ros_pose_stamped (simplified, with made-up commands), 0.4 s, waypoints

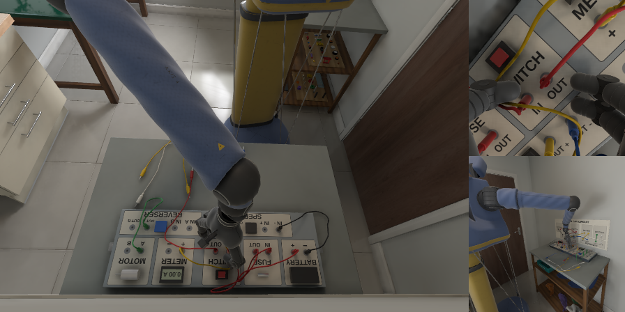R 840 -449 56, 19 -17 -97, -88 -46 -9, 57, tips 0 -42 161, 15 35 161, -15 40 162. Base. Camera 961 -482 793, -49 17 -86, 21 97 8
pose: {position: {x: 0.8399, y: -0.4489, z: 0.0555}, orientation: {x: 0.847, y: -0.517, z: 0.124, w: 0.023}}
gripper: {position: 0.0566}
thumb: {thumb_x: 0.0000, thumb_y: -0.0416, thumb_z: 0.1608}
index: {index_x: 0.0152, index_y: 0.0350, index_z: 0.1615}
middle: {middle_x: -0.0152, middle_y: 0.0398, middle_z: 0.1615}
base: {forward: 0.0000, left: 0.0000, turn_left: 0.000}

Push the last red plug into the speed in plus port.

pose: {position: {x: 0.8296, y: -0.4377, z: 0.1097}, orientation: {x: 0.847, y: -0.516, z: 0.123, w: 0.023}}
gripper: {position: 0.0508}
thumb: {thumb_x: 0.0000, thumb_y: -0.0373, thumb_z: 0.1596}
index: {index_x: 0.0152, index_y: 0.0358, index_z: 0.1614}
middle: {middle_x: -0.0152, middle_y: 0.0362, middle_z: 0.1616}
base: {forward: 0.0001, left: 0.0000, turn_left: 0.000}
